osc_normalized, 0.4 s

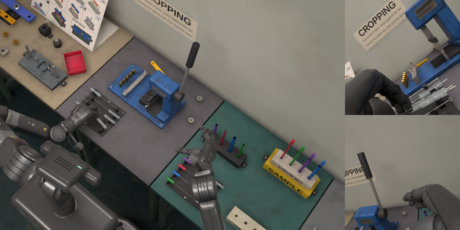R 442 -124 388, 17 82 -55, 98 -17 5, 96, tips 15 -12 123, 21 106 124, 4 106 125, -13 107 122, -28 104 102. L 397 332 55, 56 0 -83, -83 -1 -56, 0, tips 15 -40 124, 24 -51 125, 6 -55 125, -10 -40 63, -21 -39 57. Base. Camera -132 -425 1799, 38 26 -89, 63 -78 5

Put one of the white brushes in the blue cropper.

[0.004, 0.000, -0.001, 0.000, 0.000, 0.000, -1.00, 0.000, 0.000, 0.000, 0.000, 0.000, 0.000, 0.000, 0.000, 0.000, 0.000, 0.000, 0.000, 0.000, 0.000, 0.000, 0.507, -0.058, 0.090, 0.000, 0.000, 0.000, 1.00, 0.000, 0.000, 0.000, 0.000, 0.000, 0.000, 0.000, 0.000, 0.000, 0.000, 0.000, 0.000, 0.000, 0.000, 0.000, 0.000, 0.000, 0.000]
